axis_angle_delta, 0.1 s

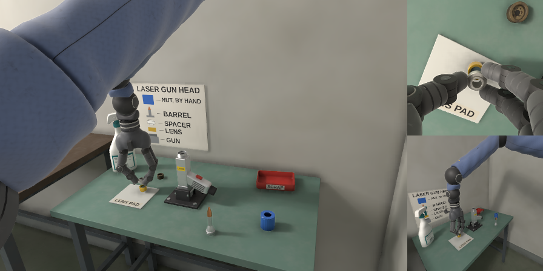R 719 -320 53, 0 -3 -100, -9 -100 3, 14, tips 0 -19 176, 15 17 178, -15 16 178. Base. Camera -152 -473 525, 93 -7 -36, -10 -99 -6

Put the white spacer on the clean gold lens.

position: 0.0 0.0 -0.3; gripper: 0.0; thumb: 0.0 0.8 -0.3; index: 0.0 -0.6 -0.2; middle: 0.0 -0.5 -0.2
base: 0.0 0.0 0.0
